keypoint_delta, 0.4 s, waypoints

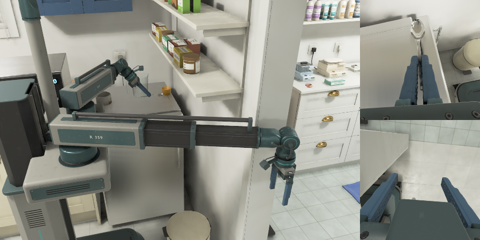R 354 782 884, 0 100 0, 25 0 -97, 80. L -198 730 1712, 62 78 8, 12 1 -99, 6. Camera 1706, -1 47 88, 100 1 0

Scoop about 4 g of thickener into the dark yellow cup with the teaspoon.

R500500500500500500500500500 L495502476480500436501501425
